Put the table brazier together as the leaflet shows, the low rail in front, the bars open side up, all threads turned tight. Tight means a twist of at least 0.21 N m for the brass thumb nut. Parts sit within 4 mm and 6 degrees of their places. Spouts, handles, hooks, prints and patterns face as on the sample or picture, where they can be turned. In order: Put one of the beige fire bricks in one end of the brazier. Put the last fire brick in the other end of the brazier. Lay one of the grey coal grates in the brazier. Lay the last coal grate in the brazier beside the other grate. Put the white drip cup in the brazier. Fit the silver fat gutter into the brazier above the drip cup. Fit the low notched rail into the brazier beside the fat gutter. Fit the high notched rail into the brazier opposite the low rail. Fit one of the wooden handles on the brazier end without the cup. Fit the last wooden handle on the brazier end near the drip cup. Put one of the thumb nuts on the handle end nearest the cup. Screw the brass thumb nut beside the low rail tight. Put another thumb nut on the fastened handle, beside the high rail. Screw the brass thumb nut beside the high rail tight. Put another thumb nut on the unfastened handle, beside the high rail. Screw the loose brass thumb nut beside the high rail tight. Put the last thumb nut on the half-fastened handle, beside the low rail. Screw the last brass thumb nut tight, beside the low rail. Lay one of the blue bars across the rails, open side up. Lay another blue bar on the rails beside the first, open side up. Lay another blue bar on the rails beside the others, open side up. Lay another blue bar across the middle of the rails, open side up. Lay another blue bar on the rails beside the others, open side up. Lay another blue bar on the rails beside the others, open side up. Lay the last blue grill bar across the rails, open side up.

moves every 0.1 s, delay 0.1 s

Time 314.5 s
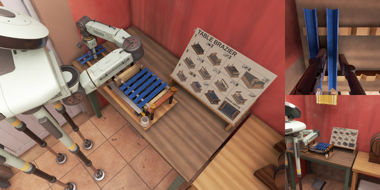C558 R419748487500600500567500426029e489680431

R500500500
hold
hold
hold
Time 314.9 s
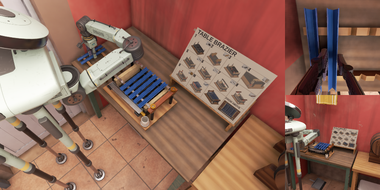C558 R419748487500600500568500426022e489680431

R500500500500500500494
hold
hold
R500490500
R501479499
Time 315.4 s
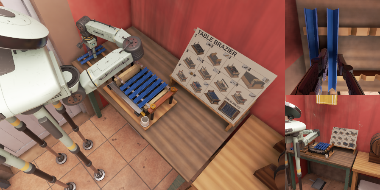C558 R419747487500600500568500426021e489680431

R508468493e504484487
R516463484e510481475
R527464474e516482462
R534469467501500499500
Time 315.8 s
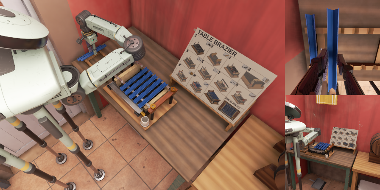C558 R423734483500600501568500426021e491674425

R538472463
R539473462
R539473463500500499500
R539472462
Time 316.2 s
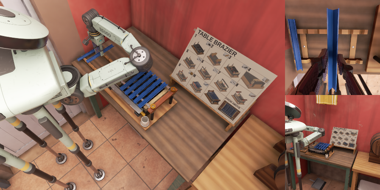C558 R438723468501600502568501426021e499671404

R539472462500500498500e507498442
R539472462
R540473462500500498500e497494440
R540477462e492493438
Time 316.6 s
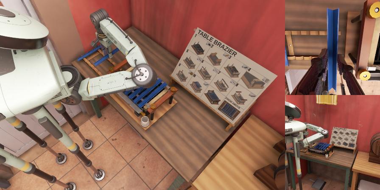C558 R452713454503600503568501426021e502671381

R542483460500501499500e486492433
R543491458501501499500e482499432
R542502459e477500434
R541509461500500498500e477506442
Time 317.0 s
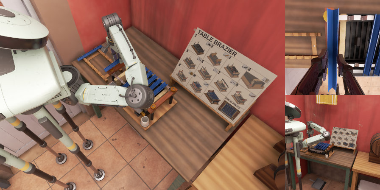C558 R470706436504600505567501426021e497670354

R534514468e477503451
R524517477500500499500e482504467
R513519488500500499500e490505481
R505517496
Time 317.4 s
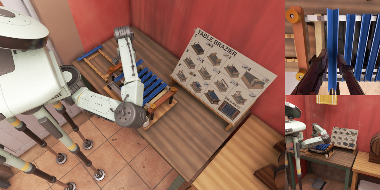C558 R483712424505600505567500426021e488671334

R501510500
hold
R499500500
hold
